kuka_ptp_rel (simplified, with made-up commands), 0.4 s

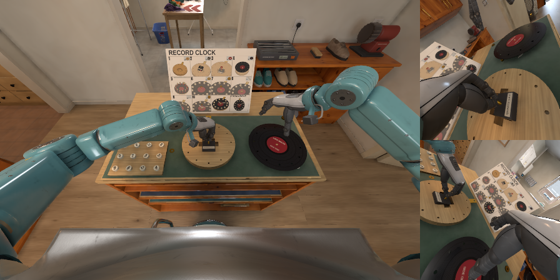R joints 45 55 -36 121 60 -76 18, 464 -230 176, 0 0 -100, 86 51 0, 96, tips 15 -12 123, 21 106 124, 4 106 125. L joints 59 28 -72 103 46 -60 27, 465 11 71, -2 -5 -100, -70 72 -2, 0, tips 16 -44 124, 24 -53 125, 6 -49 125. Torso joints 365. Base. Head 0 55. Camera 121 0 551, 57 0 -82, 0 -100 0

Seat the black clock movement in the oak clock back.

L: PTP_REL {A1 1.18, A2 -0.54, A3 0.31, A4 -1.43, A5 3.64, A6 -1.11, A7 -1.30}
L: SET_thumb({thumb_x -0.3, thumb_y 3.3, thumb_z 0.1})
L: SET_index({index_x -0.1, index_y -1.7, index_z 0.8})
L: SET_middle({middle_x 0.0, middle_y -3.5, middle_z 0.8})
